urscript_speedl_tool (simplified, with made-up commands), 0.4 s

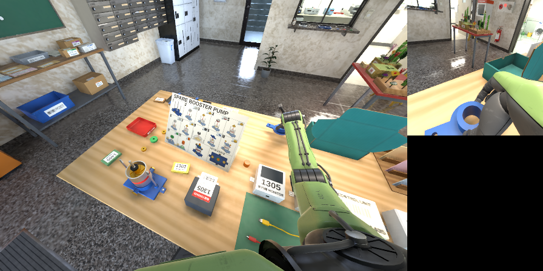R 466 563 572, -10 90 43, 98 0 22, 32, tips 14 14 124, 15 78 125, 6 45 63, -10 42 56. Base. Head -8 48. Camera 653, 0 74 67, 100 0 0

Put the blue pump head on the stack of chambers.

speedl(in_tool([0.078, -0.154, -0.152, 0.05, -0.01, -0.11]), a=5)
rq_move(210)
set_thumb([0.000, 0.000, 0.000])
set_index([0.000, 0.000, 0.000])
set_middle([0.000, 0.000, 0.000])
set_ring([0.000, 0.000, 0.000])
set_base([0.000, 0.000, 0.000])
set_head([0.00, 0.00])
